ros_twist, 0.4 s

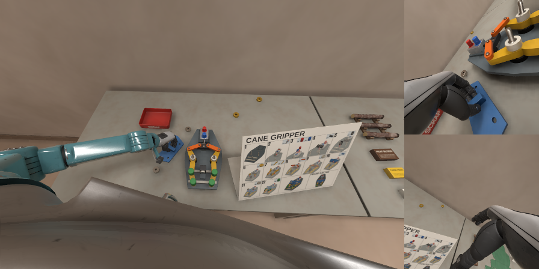R 426 -363 1297, 0 0 -100, 100 0 0, 96, tips 15 -12 123, 21 106 124, 4 106 125. L 394 253 785, 0 0 -100, -95 30 0, 11, tips 15 -35 124, 24 -60 125, 6 -61 125. Base. Head 15 57. Camera 111 18 1426, 52 14 -84, 26 -97 0

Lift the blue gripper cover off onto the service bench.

right_twist: {linear: {x: 0.000, y: 0.000, z: 0.000}, angular: {x: 0.00, y: 0.00, z: 0.00}}
right_gripper: {position: 0.096}
right_thumb: {thumb_x: 0.000, thumb_y: 0.000, thumb_z: 0.000}
right_index: {index_x: 0.000, index_y: 0.000, index_z: 0.000}
right_middle: {middle_x: 0.000, middle_y: 0.000, middle_z: 0.000}
left_twist: {linear: {x: 0.000, y: 0.001, z: 0.001}, angular: {x: 0.00, y: 0.00, z: 0.03}}
left_gripper: {position: 0.009}
left_thumb: {thumb_x: -0.005, thumb_y: 0.048, thumb_z: 0.017}
left_index: {index_x: 0.005, index_y: -0.029, index_z: 0.010}
left_middle: {middle_x: 0.000, middle_y: -0.023, middle_z: 0.008}
cmd_vel: {linear: {x: 0.000, y: 0.000}, angular: {z: 0.000}}
head: {pan: 0.00, tilt: 0.00}
